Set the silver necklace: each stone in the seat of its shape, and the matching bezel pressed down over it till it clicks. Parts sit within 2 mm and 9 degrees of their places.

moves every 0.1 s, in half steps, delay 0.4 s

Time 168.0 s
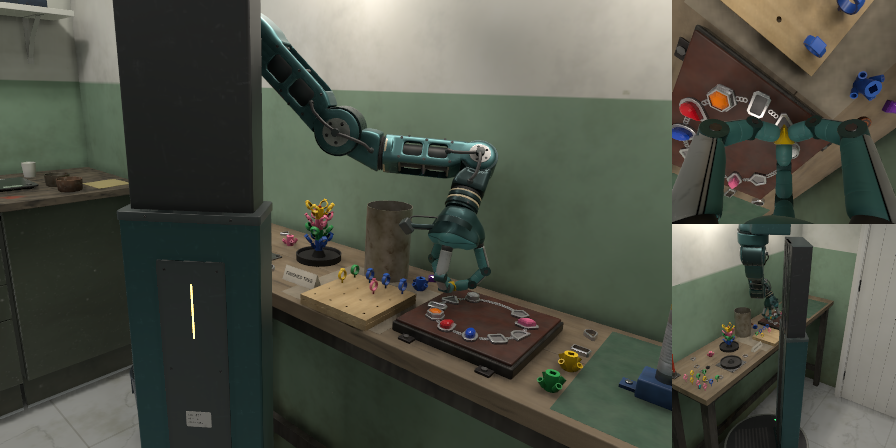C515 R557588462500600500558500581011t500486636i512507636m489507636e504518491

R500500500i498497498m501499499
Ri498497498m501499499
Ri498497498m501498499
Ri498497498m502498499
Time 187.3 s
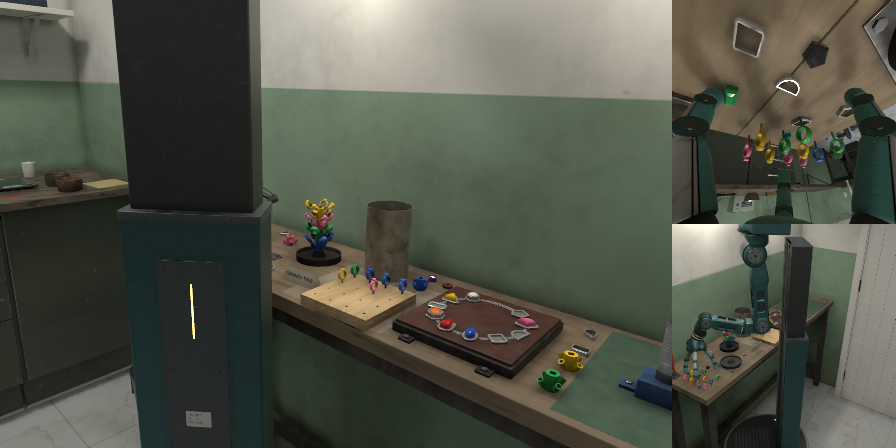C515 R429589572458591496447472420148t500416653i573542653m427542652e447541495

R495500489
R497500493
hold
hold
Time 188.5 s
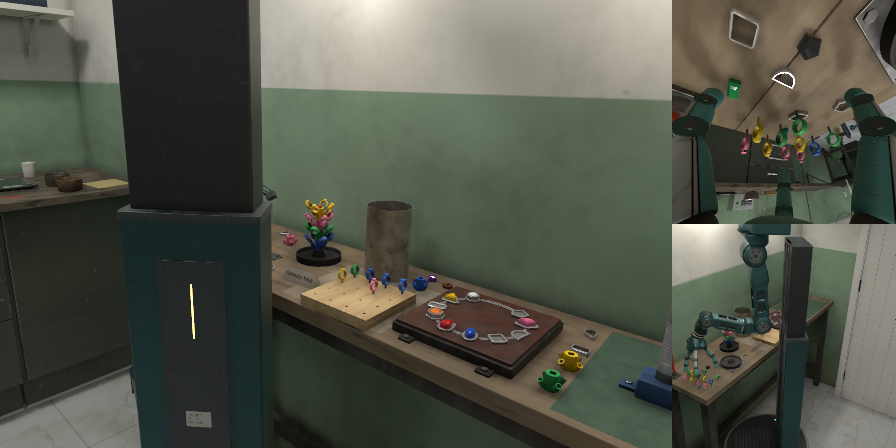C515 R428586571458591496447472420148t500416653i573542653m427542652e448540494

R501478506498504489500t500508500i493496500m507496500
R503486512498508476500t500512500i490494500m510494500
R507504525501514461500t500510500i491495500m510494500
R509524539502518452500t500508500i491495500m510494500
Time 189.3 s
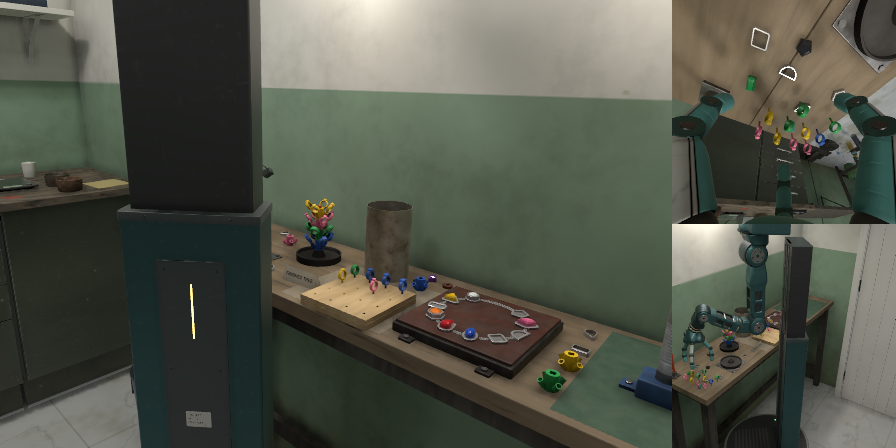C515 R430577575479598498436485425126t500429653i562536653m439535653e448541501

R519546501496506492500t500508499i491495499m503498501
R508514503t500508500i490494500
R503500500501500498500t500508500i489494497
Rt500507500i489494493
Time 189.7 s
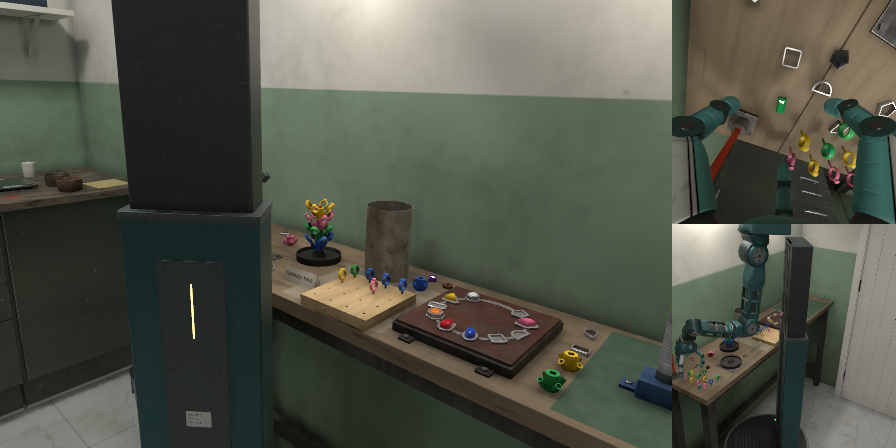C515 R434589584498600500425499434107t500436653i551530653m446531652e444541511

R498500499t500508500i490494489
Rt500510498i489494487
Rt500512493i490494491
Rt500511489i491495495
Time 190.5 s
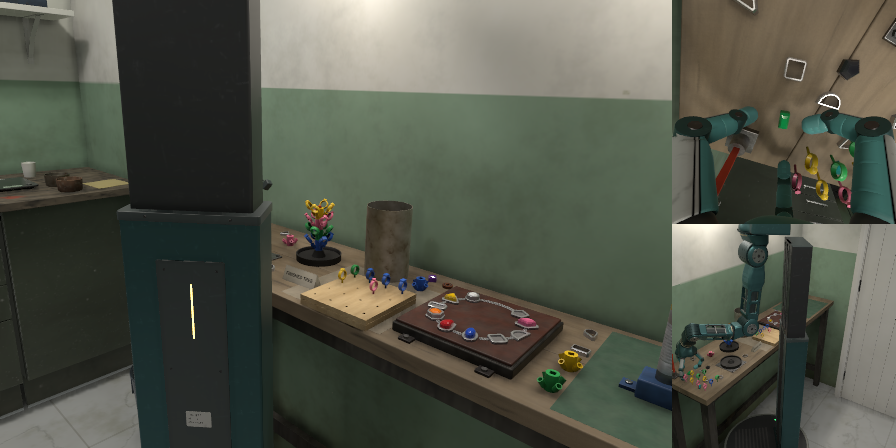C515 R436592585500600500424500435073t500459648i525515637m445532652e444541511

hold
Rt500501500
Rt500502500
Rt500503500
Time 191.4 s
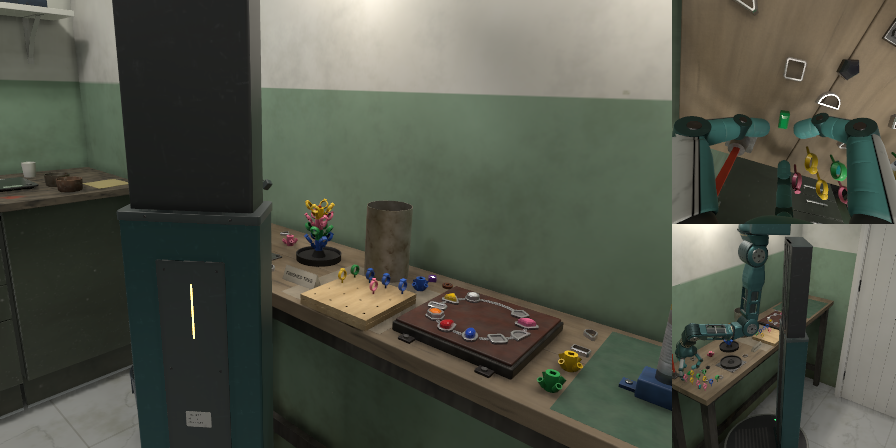C515 R436592584500600500424500435057t500474636i518511637m445532652e444541511

Rt500491505i498499499m503498501
Ri496498498m507496501
Rt500494500i499500500m505497500
Rt500506497i501501501m507496500
Rt500508496i502501501m509495499
Rm510494500
Rt500502499m510494496
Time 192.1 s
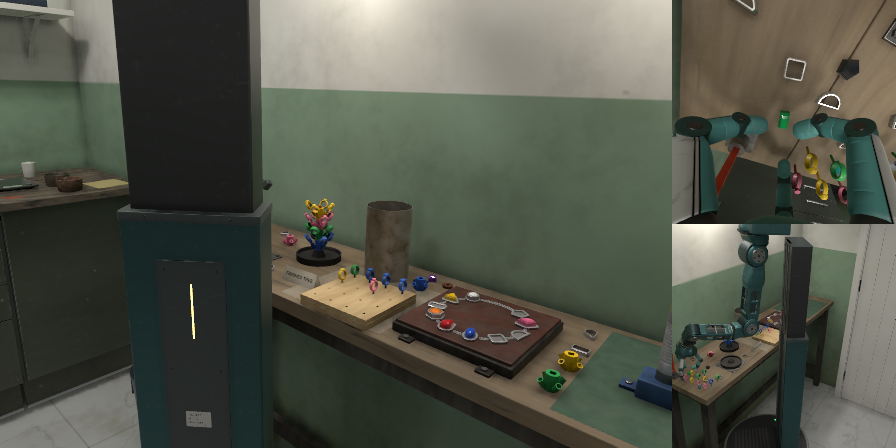C515 R436592584500600500424500435058t500469640i517510636m447530653e444541511

Rm510494491
Rt500489505m510494487
Rm511494488
Rt500491504m510494492
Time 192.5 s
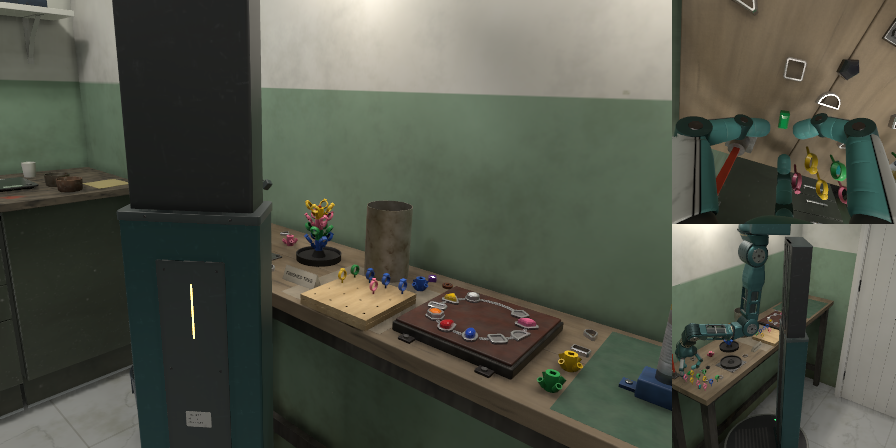C515 R436592584500600500424500435047t500475636i518510636m457525652e444541511

Rm509495496
hold
Rm505497500
Rt500502499m501500500
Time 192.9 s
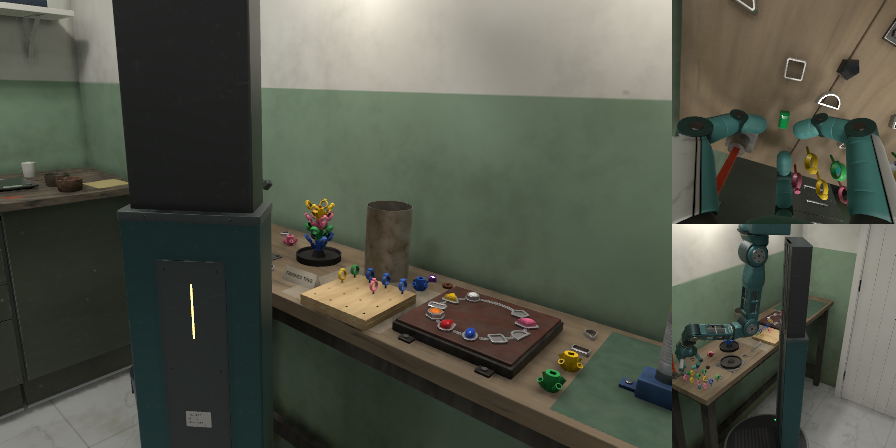C515 R436592584500600500424500435042t500467640i518510637m471517640e444541511

Rt500506494i497498498m502499498
Rt500505495i501500500m502499500
Rt500509497
Rt500510499i501501501
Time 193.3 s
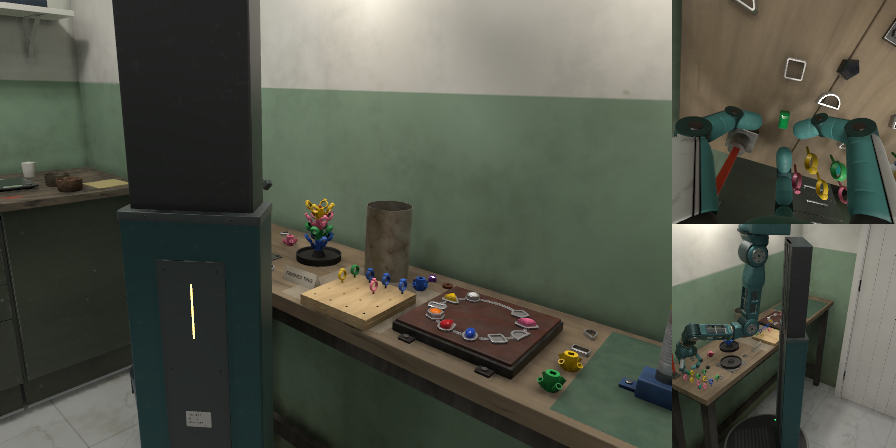C515 R436592584500600500424500435037t500464642i518510637m479512636e444541511

Rt500507500
Rt500505500
Rt500500499i498499499m503498499
Rt500501500i500500499m501500500
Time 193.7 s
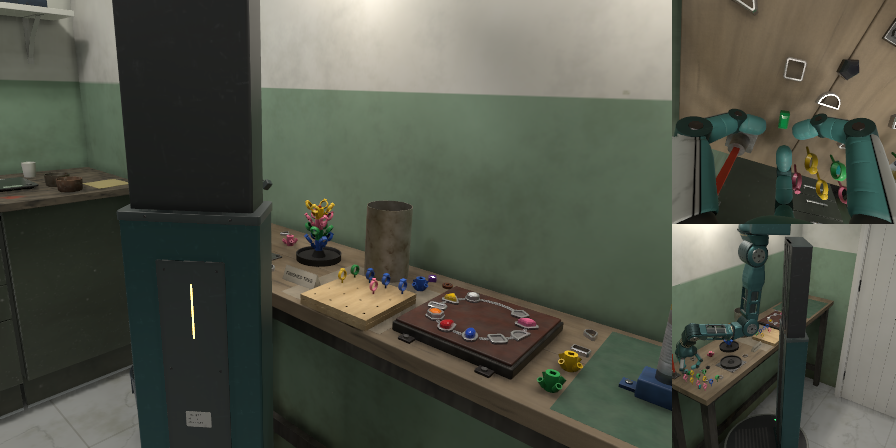C515 R436592584500600500424500435031t500470637i517510636m481511636e444541511

Rt500501500i501500500
hold
R500502500
R501512498500498500500
R501524498
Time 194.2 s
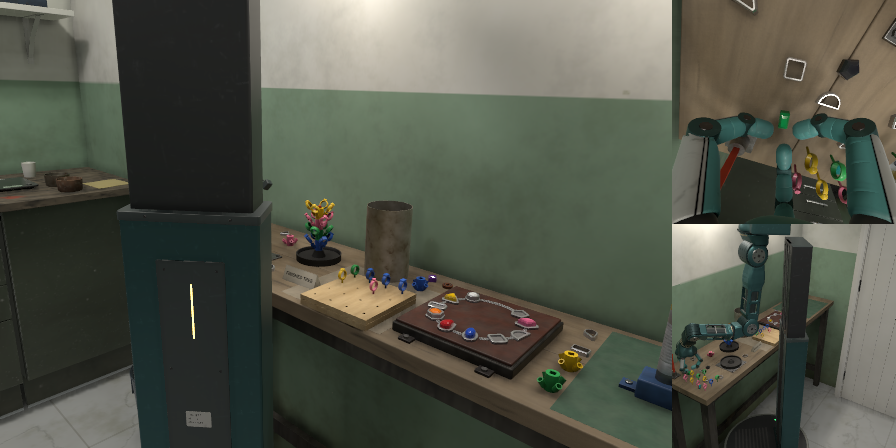C515 R436592584500600500424500435024t500478636i517510636m483510636e444541511

R500530500500498500500
R500528500
R500520500
R500512500
hold
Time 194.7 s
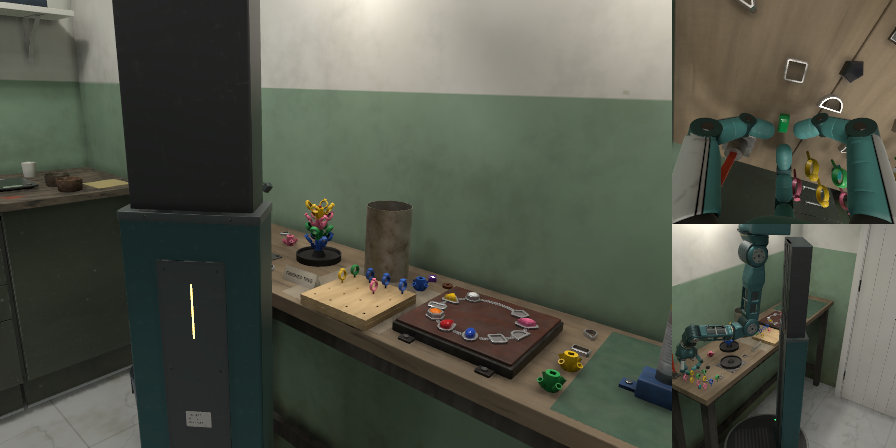C515 R436595584500600500424500435024t500479636i518510636m483510636e445541511

hold
Rt500503500i498499500m502499500
Rt500505500i496498500m504498500
hold
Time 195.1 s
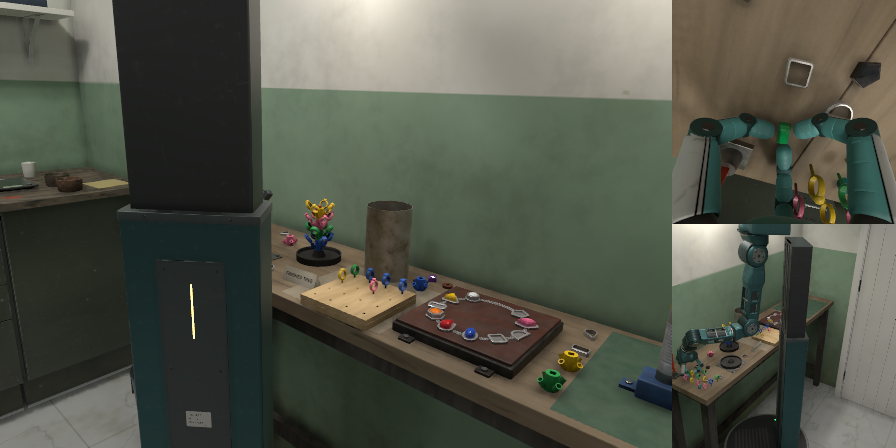C515 R436600584500600500425500434024t500479636i518510636m483510636e445541510

Rt500504500i496498500m504498500
Rt500504500i496498500m504498500
Rt500499500i500500501m500500501
Rt500500499i498499498m502499498
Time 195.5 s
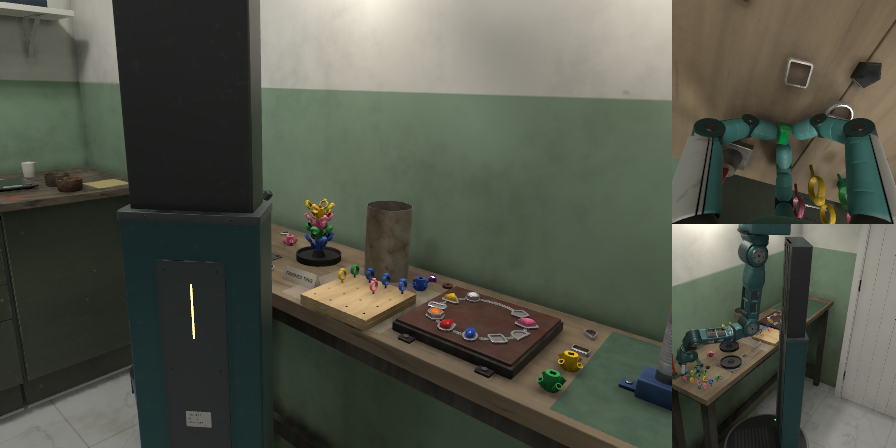C515 R436600584500600500425500434019t500483636i516509636m485509636e445541510

hold
Rt500503498i497498498m503499498
Rt500502499
Rm502499500
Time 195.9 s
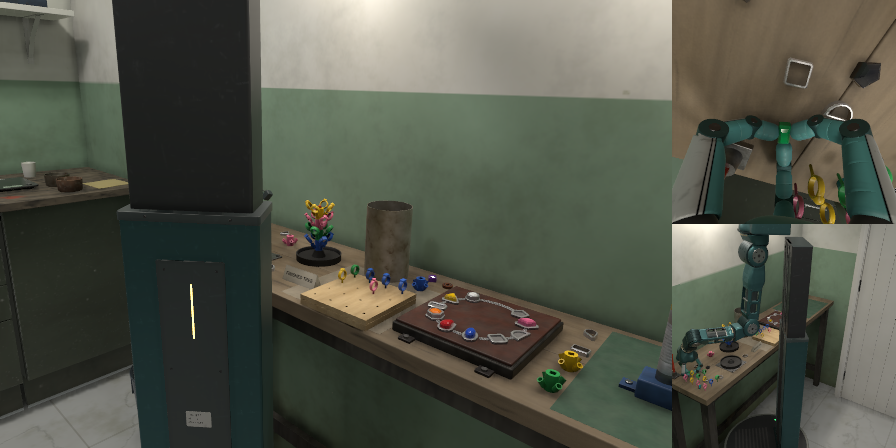C515 R436600584500600500425500434015t500484637i514508637m487507637e445541510

Rm501499500
hold
R500498500
R500488500
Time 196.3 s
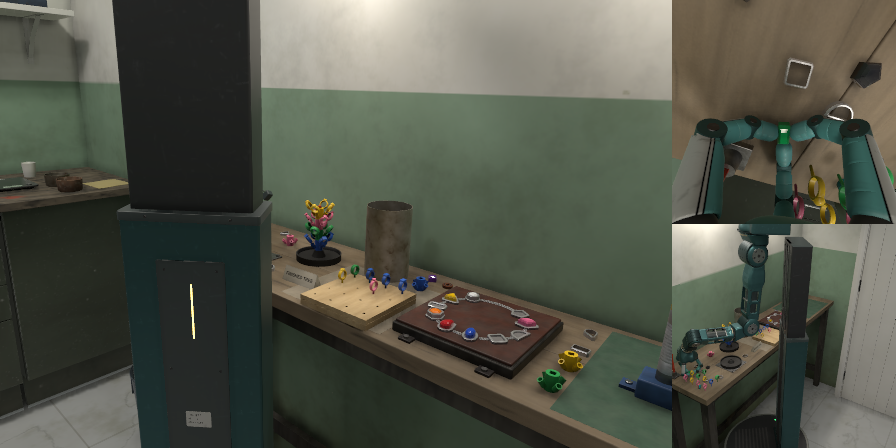C515 R436600584500600500425500434014t500484636i514508636m488507635e445541510

R503474500500502500500
R514450491500516500500
R530430480501530498500
R555422461502538497500
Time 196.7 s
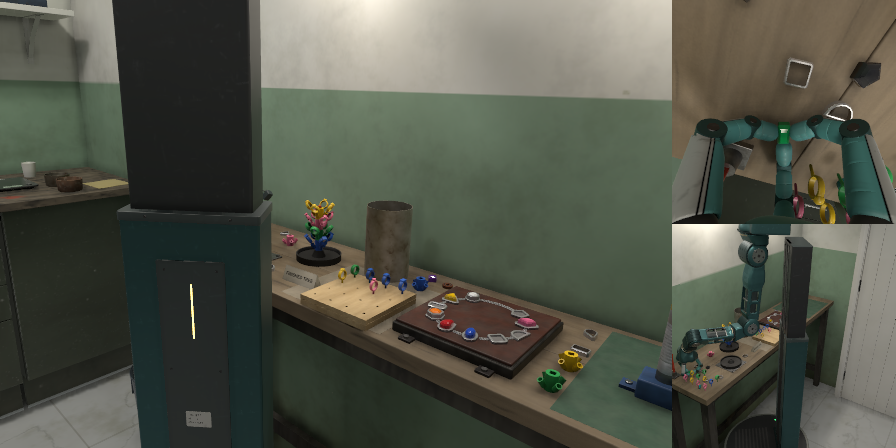C515 R436599584500600500425500434014t500484636i514508636m488507636e445541510

R579420446504540495500
R591422440504538495500
R596428439502536494500
R600432437503536492500
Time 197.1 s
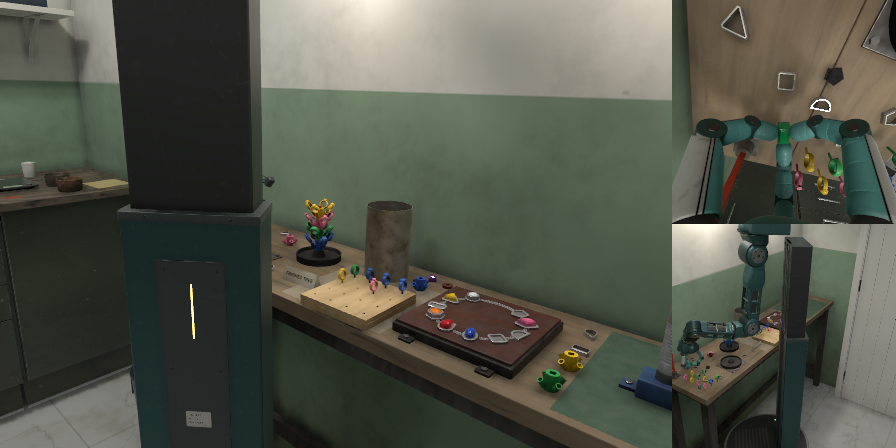C515 R440587581501600501416501446014t500484636i514508636m488507636e445541510

R600436437501538491500
R601444432500542493500
R603452426499546494500t500503499i498497499m501499499
R603466416498550496500i498497499m501499499
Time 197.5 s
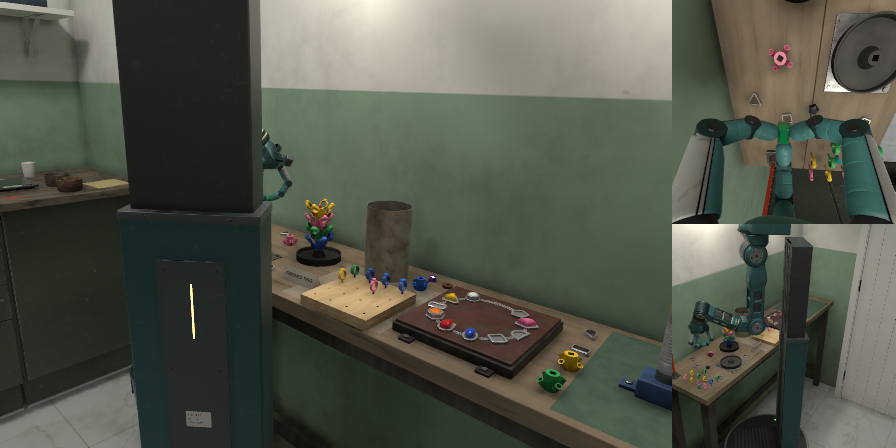C515 R460571568505600504404505472014t500484636i514508636m488507636e447541502

R600478410500554497500i498497499
R595490403498558499500t500502499i498497499m501499500
R590496397498560499500i498497498
R582496391501560498500i498497498m500499500
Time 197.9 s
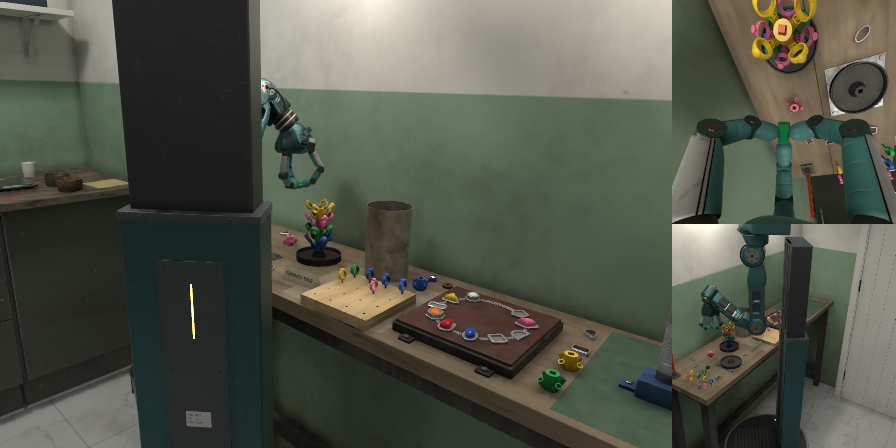C515 R482559553509600503401509505014t500484636i514508636m488507636e446541500

R575492386502560497500i498497498m501499499
R571488381504562495500i498497498m501499499
R570488380505562496500i498497498m501499499
R568494379507562497500i498497498m500499499
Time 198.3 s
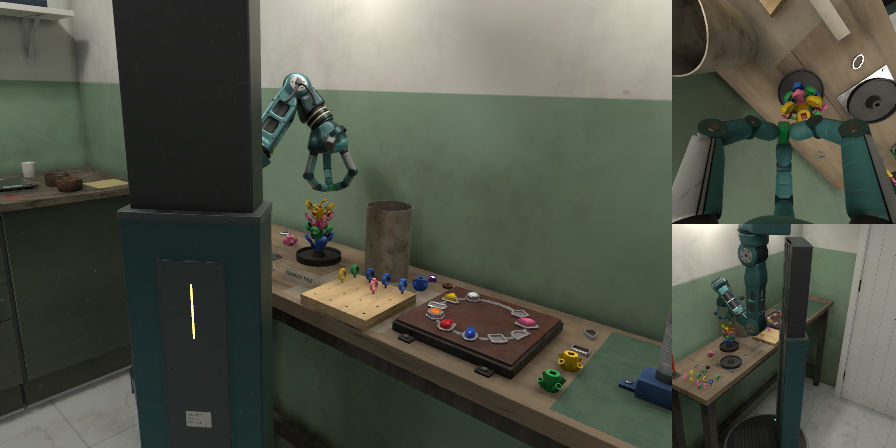C515 R502557531509600500412508546014t500484637i513508637m488507636e445541502

R565506379507564497500i498497498m500499499
R567524383507568500500i498497498m500499500
R568544389505570504500i498497498m500499500
R567562398505574506500i498497498m500498500
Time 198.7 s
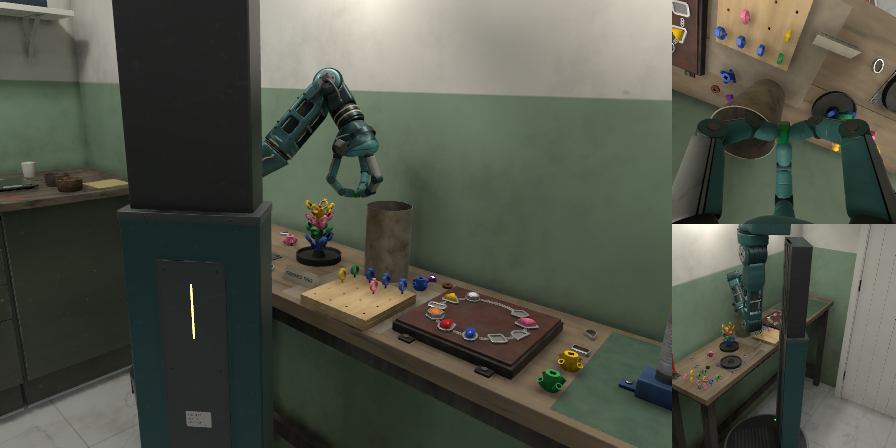C515 R517554506510599501442505581014t500484637i513508637m488507636e451541505

R565574407504576508500i498497498m500498500
R560574417501574508500i498497498m500498500
R555572428500572507500i498497498m500498499
R547566438498572506500i498497498m500498499
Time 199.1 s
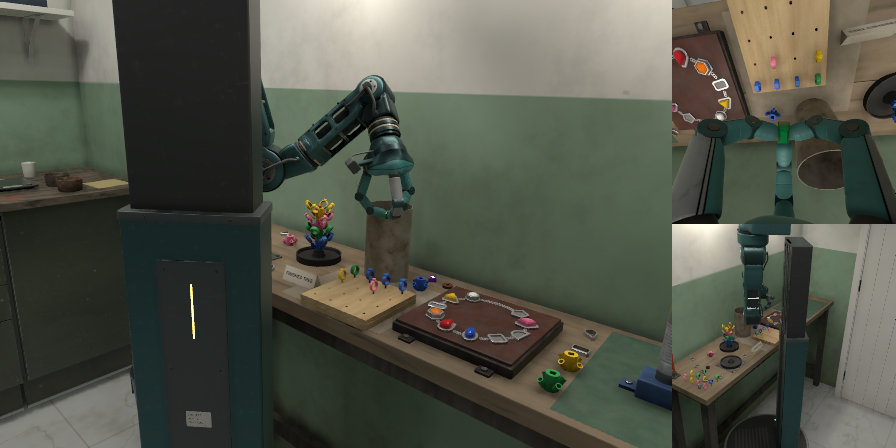C515 R531561482509600502489499599014t500484637i513508637m488507636e466539503

R539556447499570504500i498497498m500498499
R533548455499566504500i498497498m500498500
R525536466498558503500i498497498m500498500
R516524475499548502500i498497498m500498500
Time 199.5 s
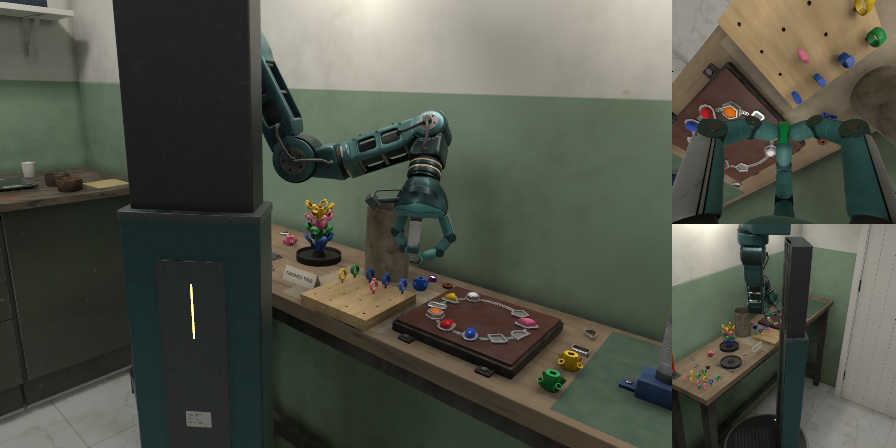C515 R543577465503600501543497590014t500484637i513508637m488507636e484532496

R508516486500532500500i498497498m500498499
R503508492500516500500i498497498m500498499
R501502498498506499500i498497498m500498499
Ri498497498m500499500
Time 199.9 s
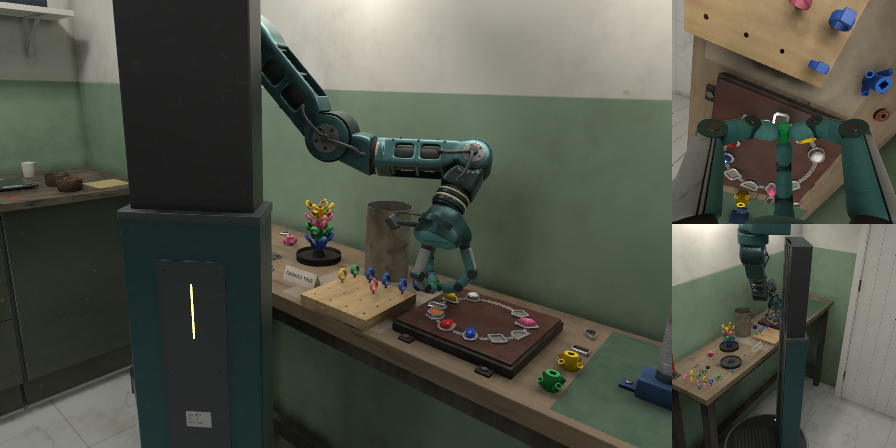C515 R550587456500600500579500561014t500484637i513508637m488507636e500520487

R499500502500500500500i498497498m500499500
Ri498497498m500499500
hold
hold
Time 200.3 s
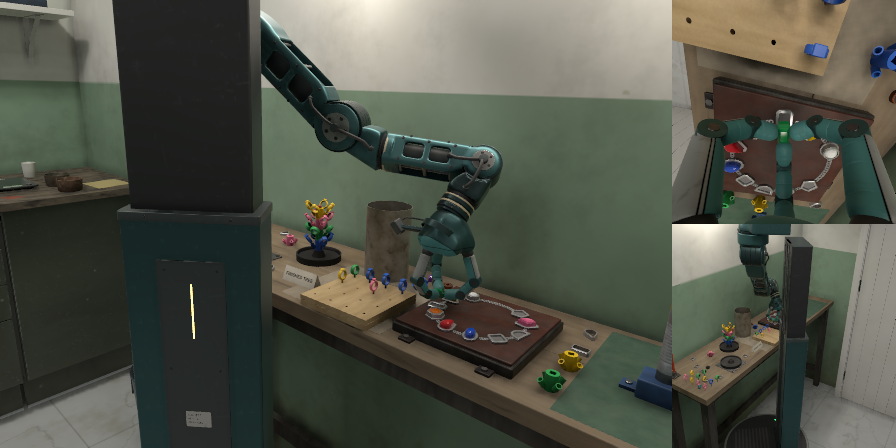C515 R551588454500600500586500551014t500484637i513508637m488507636e505515484

R500508500
R500516500
R500516500
R500514500
R500510500
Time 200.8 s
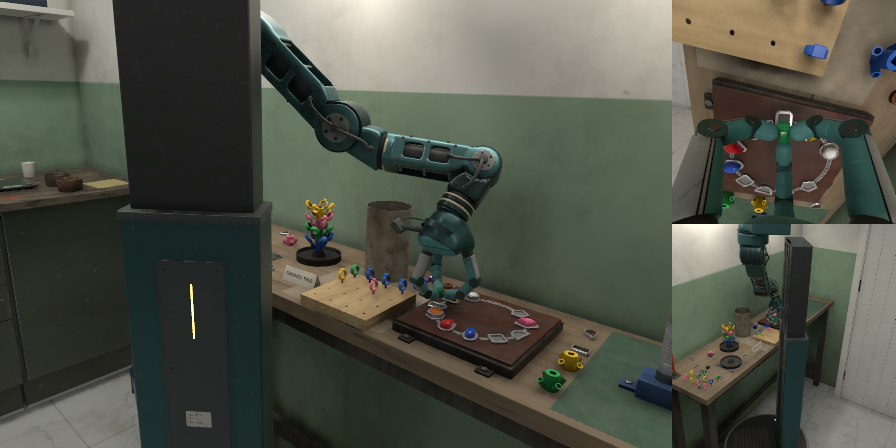C515 R551588454500600500586500551014t500484637i513508637m488507636e505515484

R500508500i499498499m500499500
Rt500501500i499499500
Rt500499500i501500500m499500500
Rt500498500i501501500m499501500
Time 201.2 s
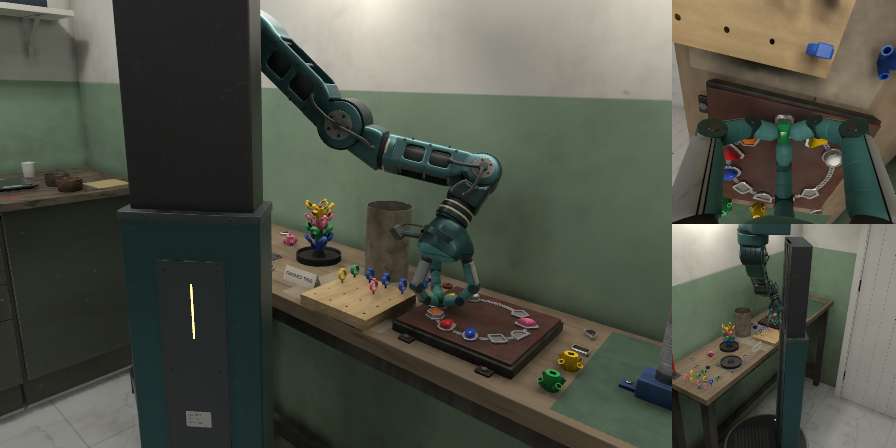C515 R551591454500600500586500551014t500484637i513508637m488507636e506514484

Rt500497500i502501500m498501500
Rt500497500i503502500m497502500
hold
Rt500498500
